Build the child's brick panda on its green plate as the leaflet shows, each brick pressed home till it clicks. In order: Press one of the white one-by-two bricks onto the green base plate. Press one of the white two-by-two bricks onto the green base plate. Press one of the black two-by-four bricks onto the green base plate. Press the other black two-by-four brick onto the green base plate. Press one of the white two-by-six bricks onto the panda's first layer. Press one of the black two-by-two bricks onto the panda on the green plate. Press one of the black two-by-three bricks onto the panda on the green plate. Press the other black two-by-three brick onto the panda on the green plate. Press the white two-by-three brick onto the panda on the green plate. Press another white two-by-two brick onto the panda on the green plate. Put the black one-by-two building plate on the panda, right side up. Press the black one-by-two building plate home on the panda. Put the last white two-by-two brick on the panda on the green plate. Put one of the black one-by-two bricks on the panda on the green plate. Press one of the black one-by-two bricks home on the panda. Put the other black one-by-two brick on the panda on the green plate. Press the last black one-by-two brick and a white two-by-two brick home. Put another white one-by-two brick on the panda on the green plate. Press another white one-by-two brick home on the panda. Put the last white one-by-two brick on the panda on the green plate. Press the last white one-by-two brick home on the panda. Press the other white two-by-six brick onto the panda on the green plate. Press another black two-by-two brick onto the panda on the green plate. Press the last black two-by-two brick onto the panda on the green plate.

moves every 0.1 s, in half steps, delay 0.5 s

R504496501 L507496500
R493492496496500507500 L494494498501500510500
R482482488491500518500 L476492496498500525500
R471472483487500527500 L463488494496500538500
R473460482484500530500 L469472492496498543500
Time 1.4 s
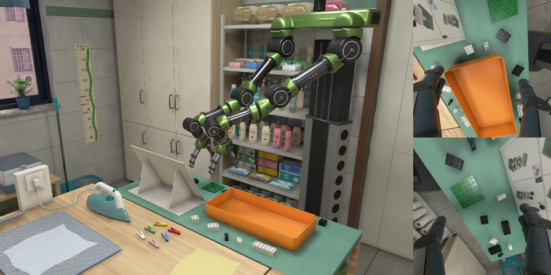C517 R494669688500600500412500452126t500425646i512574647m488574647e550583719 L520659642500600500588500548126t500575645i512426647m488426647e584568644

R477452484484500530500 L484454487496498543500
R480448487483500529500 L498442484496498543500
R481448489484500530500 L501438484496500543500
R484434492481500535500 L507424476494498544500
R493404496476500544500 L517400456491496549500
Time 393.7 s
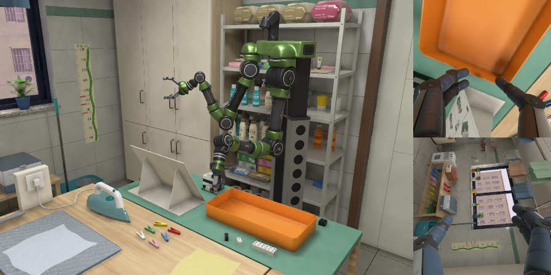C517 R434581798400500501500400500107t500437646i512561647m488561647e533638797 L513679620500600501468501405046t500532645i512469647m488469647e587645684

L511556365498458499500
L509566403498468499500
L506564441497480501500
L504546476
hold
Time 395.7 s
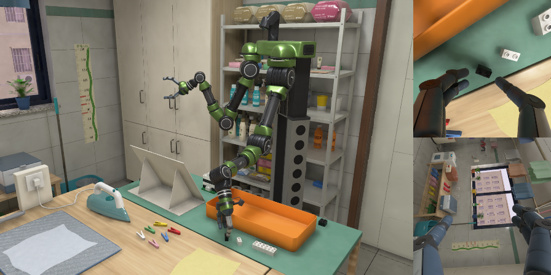C517 R434581798400500501500400500107t500437646i512561647m488561647e533638797 L518698564500600500528500404046t500532645i512469647m488469647e565630649

L501506503
hold
hold
hold
hold
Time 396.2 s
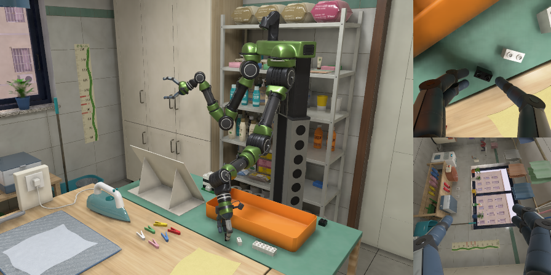C517 R434581798400500501500400500107t500437646i512561647m488561647e533638797 L517703564501600500528499404046t500532645i512469647m488469647e564630648

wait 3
L501496503t500490500i500514500
hold
Li500514500
Li500508500
Lt500497500i500510499
Lt500495500i500515498
Lt500493499i500518496
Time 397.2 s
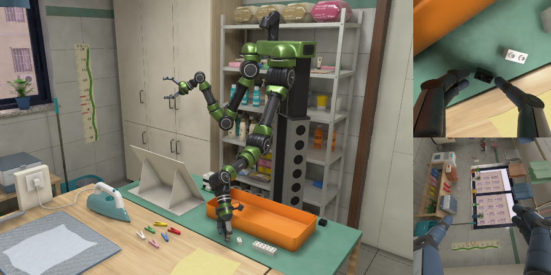C517 R434581798400500501500400500107t500437646i512561647m488561647e533638797 L517704564500600500528500404039t500528646i512474647m488469647e564629648

Lt500490498i500520494
Lt500487496i500520492
Lt500485495i500518493
hold
hold
L501470510500502500500
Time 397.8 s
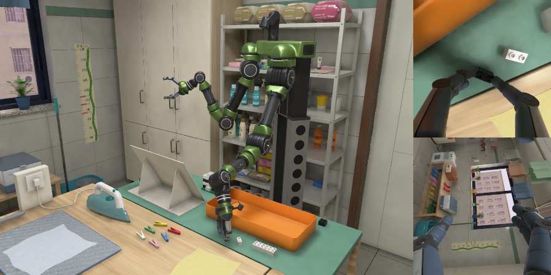C517 R434581798400500501500400500107t500437646i512561647m488561647e533638797 L517703564500600500528500404032t500525647i512483649m488469647e564629648

L499438523500504500500
L494412559500508500500
L491408597500514500500
L487414628500518500500
L484426643501522498500
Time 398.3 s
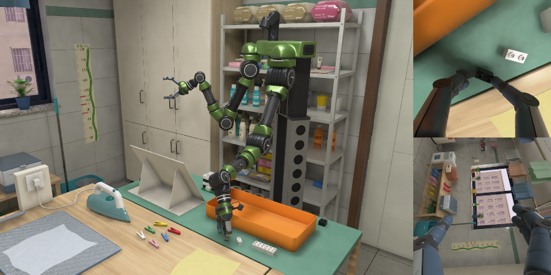C517 R434581798400500501500400500107t500437646i512561647m488561647e533638797 L517703564501600500528500404031t500524646i512482649m488469647e564629648

L483444652501524498500
L481460658501524498500
L480474660503524499500
L480480660503524499500
L482482661503524499500
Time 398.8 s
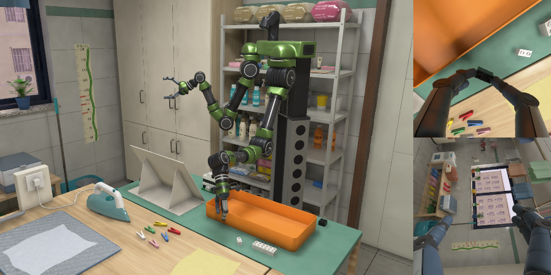C517 R434581798400500501500400500107t500437646i512561647m488561647e533638797 L515685582500600499519499402031t500524646i512482649m488469647e570637660

L482482661503524499500
L482484661503524499500
L482484661501524498500
L482484661501524498500
L479484661503524499500
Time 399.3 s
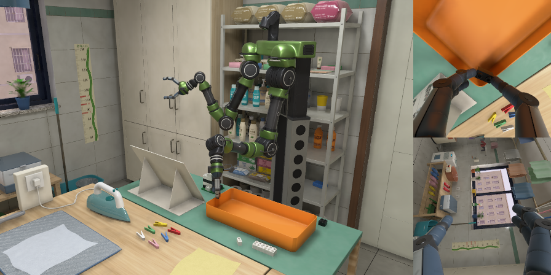C517 R434581798400500501500400500107t500437646i512561647m488561647e533638797 L510678616501600499501499400031t500524646i512482649m488469647e579643678

L480484660503524499500
L480484660503524499500
L480488655503524499500
L481498644503522499500
L487516606503516499500
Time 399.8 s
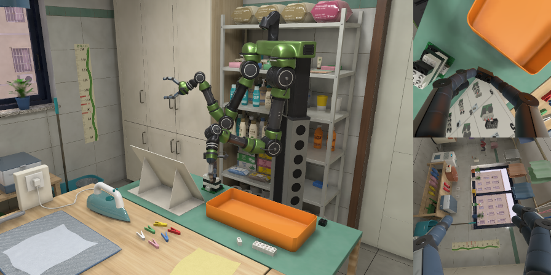C517 R434581798400500501500400500107t500437646i512561647m488561647e533638797 L505674652501600498482498402031t500524646i512482649m488469647e587645687

L494530566503510499500
L499526531
hold
L501504503
hold
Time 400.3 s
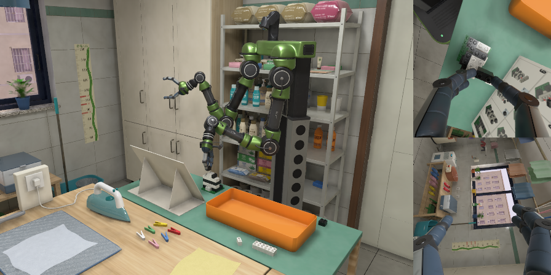C517 R434581798400500501500400500107t500437646i512561647m488561647e533638797 L500672685501600498465499406031t500524646i512482649m488469647e587645691

hold
hold
hold
L504500498
hold
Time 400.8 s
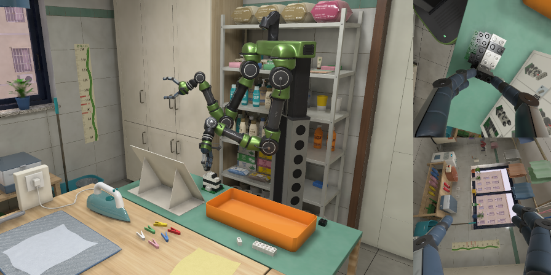C517 R434581798400500501500400500107t500437646i512561647m488561647e533638797 L499676691501600499462500407031t500524646i512482649m488469647e586645692

hold
hold
hold
hold
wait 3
L502500494506502499500
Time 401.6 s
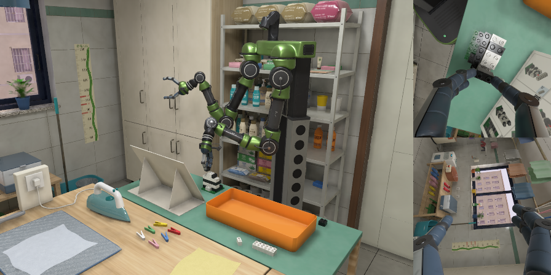C517 R434581798400500501500400500107t500437646i512561647m488561647e533638797 L499676691501600500462500407031t500524646i512482649m488469647e586645692

L501502491511502498500
L501514491
L502526494
L504528498
L504520501
L503512499
L503508499
L503506499
L503504499
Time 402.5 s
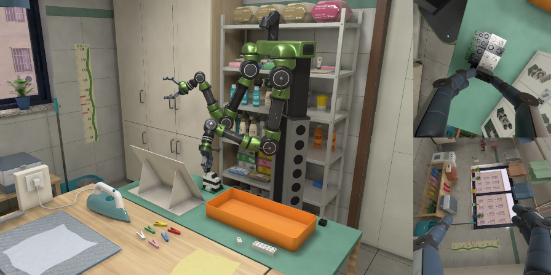C517 R434581798400500501500400500107t500437646i512561647m488561647e533638797 L499678690503600504461505408031t500524646i512482649m488469647e587645691

hold
hold
L500492500
L500484500
L500484500
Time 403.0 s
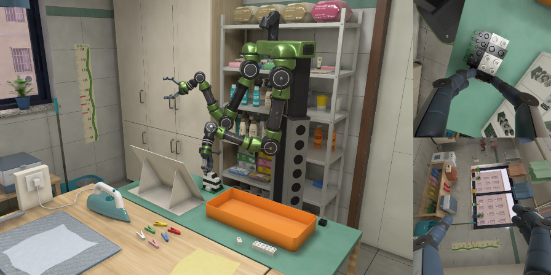C517 R434581798400500501500400500107t500437646i512561647m488561647e533638797 L500682690503600504461505408031t500524646i512482649m488469647e588645691

hold
hold
hold
hold
hold
hold
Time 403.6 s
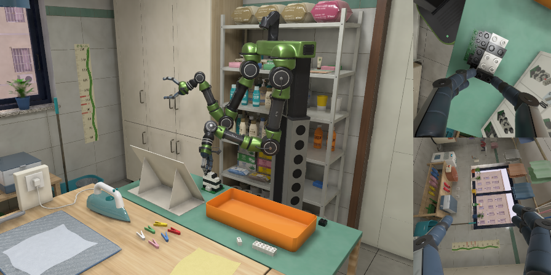C517 R434581798400500501500400500107t500437646i512561647m488561647e533638797 L499680690503600504461505408031t500523646i512482649m488469647e588645691

hold
hold
L503502499502498501500
L504506498
L504508498
L503508499500498500500
L503508499
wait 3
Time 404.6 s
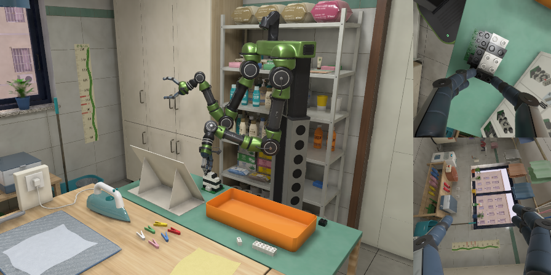C517 R434581798400500501500400500107t500437646i512561647m488561647e533638797 L499681690502600505462505408031t500523646i512482649m488469647e588645691

Lt500499500i500502499
L503498499t500499500i500501500
Lt500502500i500499500m500498500
Lt500503500i500498500m500497500
L502498501t500504500i500497499m500495500
Lt500508500i500490498m500492500
Lt500506500i500487498m500495500
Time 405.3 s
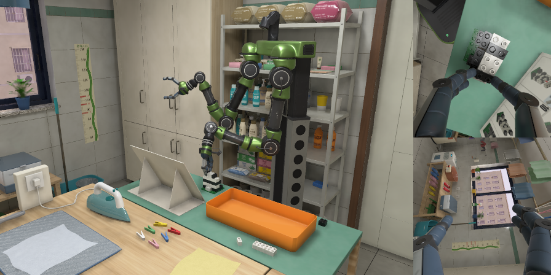C517 R434581798400500501500400500107t500437646i512561647m488561647e533638797 L500682690502600505463505407031t500524646i512482649m488469647e588645691

L501494498i500490499m500499500
L501482498t500501500i500496499m500504500
L501470498m500506500
L503472499m500506500
L503482499
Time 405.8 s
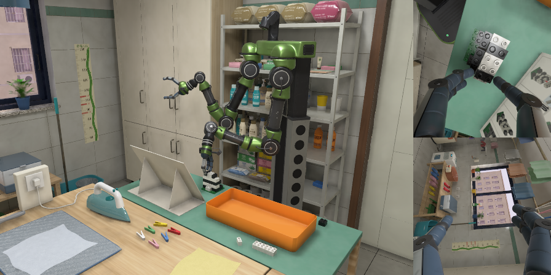C517 R434581798400500501500400500107t500437646i512561647m488561647e533638797 L500682690502600505463505407044t500530646i512475648m488463647e588645691

L503492499
hold
hold
hold
Lt500481499i500514500m500514500
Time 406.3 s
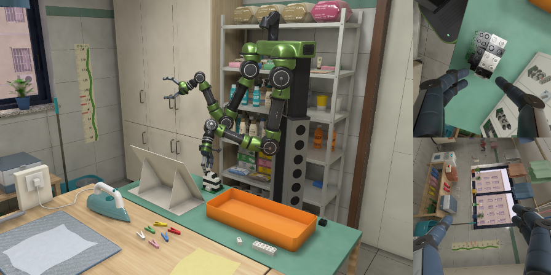C517 R434581798400500501500400500107t500437646i512561647m488561647e533638797 L500677690502600505463505407047t500532646i512469647m488468647e587645691

Lt500478498i500520496m500520496
Lt500478497i500520495m500520495
Lt500481496i500519494m500520494
Li500517495m500517495
hold
hold
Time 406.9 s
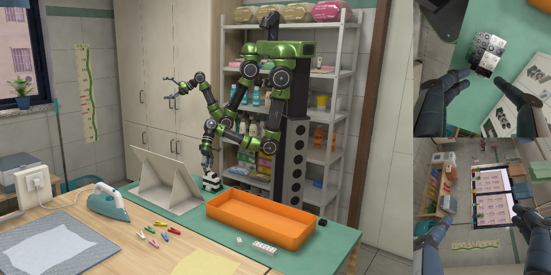C517 R434581798400500501500400500107t500437646i512561647m488561647e533638797 L500677690502600505463505407033t500524646i512474647m488474647e587645691

hold
Lm500505497
hold
hold
L507500500496500502500
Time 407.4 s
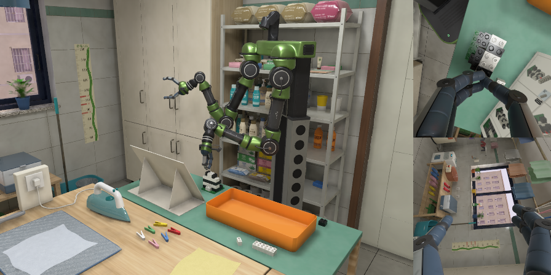C517 R434581798400500501500400500107t500437646i512561647m488561647e533638797 L500677690502600505463505407000t500505643i512497642m488497642e587645691

L514500500489500505500
L514506500
L507512500
L503516499
L503516499
L503514499
L503516499t500495498
L503518499t500491496
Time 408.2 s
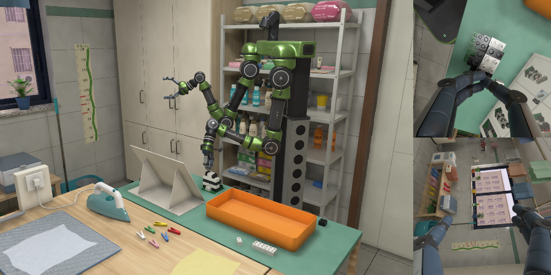C517 R434581798400500501500400500107t500437646i512561647m488561647e533638797 L501678690500600500463500407000t500505643i512497642m488498641e589645691

L503518499t500489494
L503518499t500487493i500505498
Lt500485492
L503510499t500484492i500507498
L503500499t500483491i500511496
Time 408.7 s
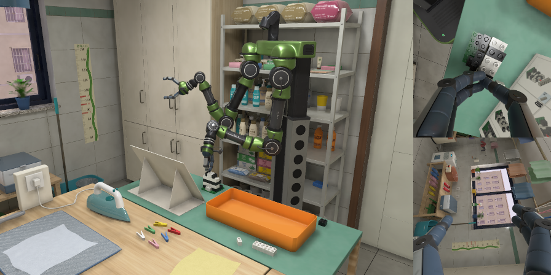C517 R434581798400500501500400500107t500437646i512561647m488561647e533638797 L501680690500600500463500407000t500504643i512498641m488497641e590645691

L499480502t500482490i500513495
L491460506t500492496i500508497
L479454510t500497498i500507497
L472464513t500499499i500506497
L477480509
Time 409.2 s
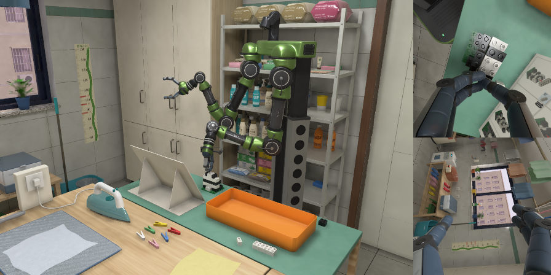C517 R434581798400500501500400500107t500437646i512561647m488561647e533638797 L501681690500600500463500407000t500501642i512497641m488496642e590645691

Lt500497498
L499498502
hold
hold
Li500504498
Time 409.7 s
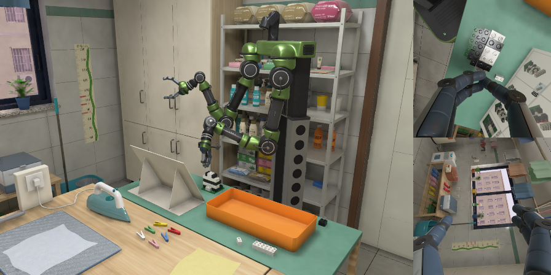C517 R434581798400500501500400500107t500437646i512561647m488561647e533638797 L497674692500600500463500407000t500503643i512498641m488497641e585645692

L498500496500504500500t500512503i500487506m500488506
L479502484500522500500t500520503i500479506m500479506
L459508468500544500500t500525503i500472505m500476505
L434524451500570500500t500520500m500480501
L423546442499582502500t500511500
L432578447501572503500
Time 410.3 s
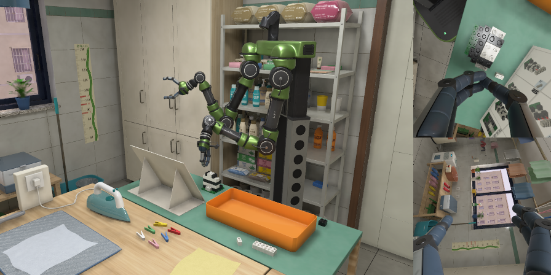C517 R434581798400500501500400500107t500437646i512561647m488561647e533638797 L496674692500600500463500407000t500504643i512498641m488497641e583645692

L452604463501552503500m500497500
L474604481501530503500
L491586492
L501552498
L504524501
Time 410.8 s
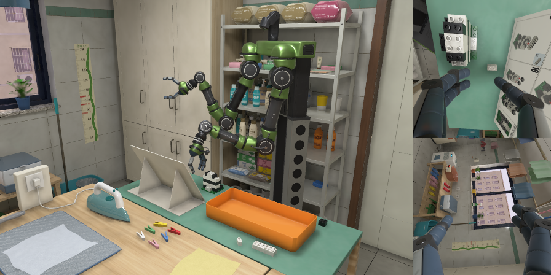C517 R434581798400500501500400500107t500437646i512561647m488561647e533638797 L484679683502600500428501431043t500531646i512470647m488471647e580644691

hold
hold
hold
hold
hold
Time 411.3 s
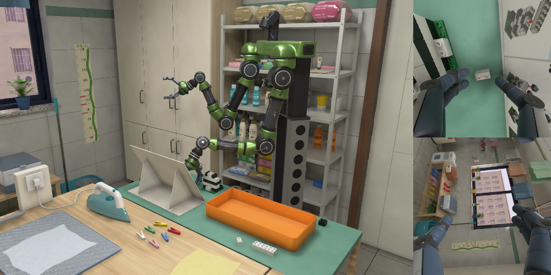C517 R434581798400500501500400500107t500437646i512561647m488561647e533638797 L479698680501600500416501445045t500532646i512469647m488469647e580644690

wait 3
L501514498
L501526498
L501532498499500502500
L503528499
L503518499
hold
hold
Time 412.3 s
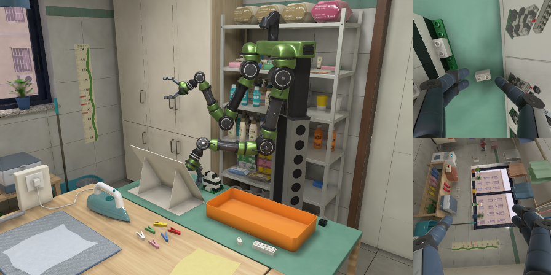C517 R434581798400500501500400500107t500437646i512561647m488561647e533638797 L479699680500600500416500445045t500532646i512469647m488469647e580644690

hold
Lt500491500m500509500
Lm500514501
Lm500514500
Lm500510500
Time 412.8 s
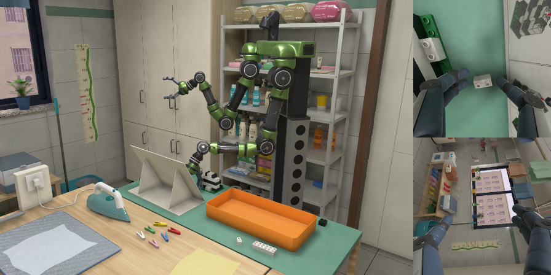C517 R434581798400500501500400500107t500437646i512561647m488561647e533638797 L479704680500600500416500445045t500532646i512469647m488469647e581644690

Lt500497500m500509499
Lt500495499m500513497
Lt500493498m500517495
Lt500491497m500519494
Lt500489496m500521492
Lt500486495m500521491
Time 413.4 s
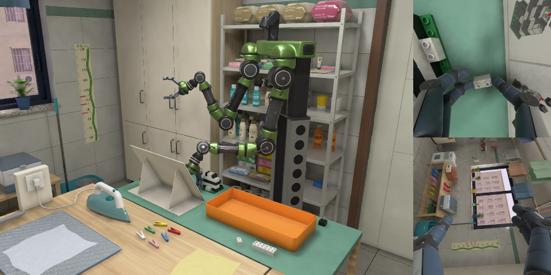C517 R434581798400500501500400500107t500437646i512561647m488561647e533638797 L479704680500600500416499445033t500525646i512469647m488480648e581644690

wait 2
L503472499
L503440499
L507404500
L517384499
L544382498500502500500
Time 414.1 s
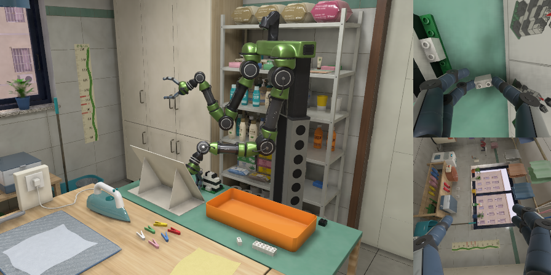C517 R434581798400500501500400500107t500437646i512561647m488561647e533638797 L479704680500600500416500445031t500524646i512469647m488483648e581644690

L575392495501504498500
L607420495499504497500
L627448493499504497500
L633474492498504499500
L624490491498504499500
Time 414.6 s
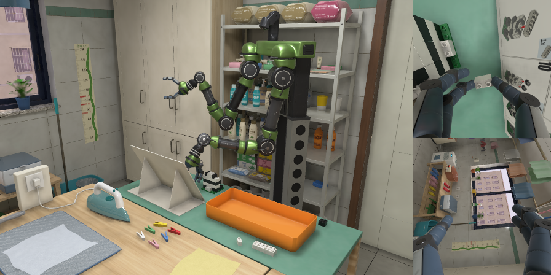C517 R434581798400500501500400500107t500437646i512561647m488561647e533638797 L480690680499600499416499445031t500524645i512469647m488483648e581644690

L591510493499504497500
L555524496
L526524498501502498500
hold
hold
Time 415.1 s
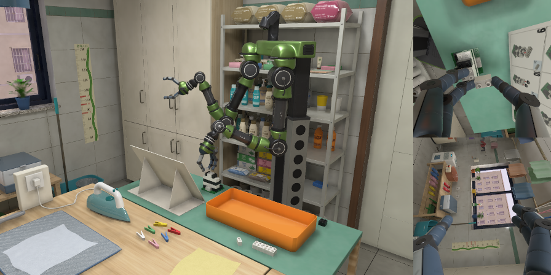C517 R434581798400500501500400500107t500437646i512561647m488561647e533638797 L502673679499600499415499448031t500524645i512469647m488483648e600645690

hold
hold
hold
hold
hold
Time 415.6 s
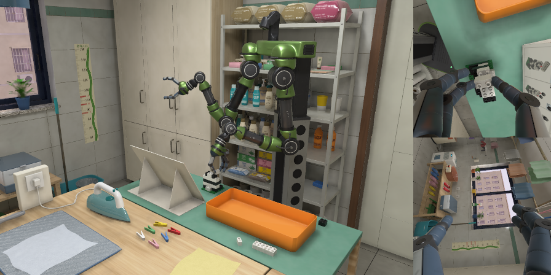C517 R434581798400500501500400500107t500437646i512561647m488561647e533638797 L515676678500600499414500450031t500524645i512469647m488483648e613644690

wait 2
L498500499502500497500
L497502498505502496500
L497516498
L499530497
L502530501
L502520501500500500500
L502512501
L502508501
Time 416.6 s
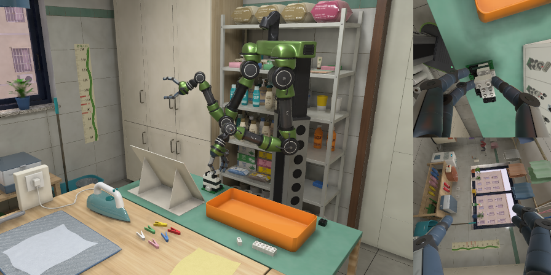C517 R434581798400500501500400500107t500437646i512561647m488561647e533638797 L514677678502600500414502450031t500524645i512469647m488483648e612644690

L502506501
L502506501
hold
hold
Lt500498500m500503498
